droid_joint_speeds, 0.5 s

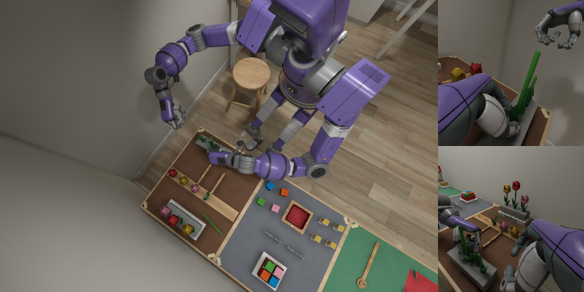R joints 58 59 -25 98 99 -71 -5, 477 -230 167, -28 41 -87, 83 56 0, 9, tips 18 30 107, 18 64 108, 7 43 74, -10 40 66. L joints 48 22 -42 103 57 -53 28, 437 -82 58, -31 -64 -70, -89 45 -1, 4, tips 15 -33 124, 16 -59 125, 6 -45 63, -10 -43 56. Torso joints 424. Base. Camera 601 190 998, -19 -26 -95, -74 67 -4

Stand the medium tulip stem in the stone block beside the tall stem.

[0.00, 0.00, 0.00, 0.00, 0.00, 0.00, 0.00, 0.91, 0.000, 0.000, 0.000, 0.000, 0.000, 0.000, 0.000, 0.000, 0.000, 0.000, 0.000, 0.000, -0.07, -0.01, 0.02, 0.09, -0.19, 0.01, 0.16, 1.00, 0.001, 0.004, 0.002, 0.000, -0.004, 0.001, 0.000, 0.000, 0.000, 0.000, 0.000, 0.000, 0.000, 0.000, 0.000, 0.000]
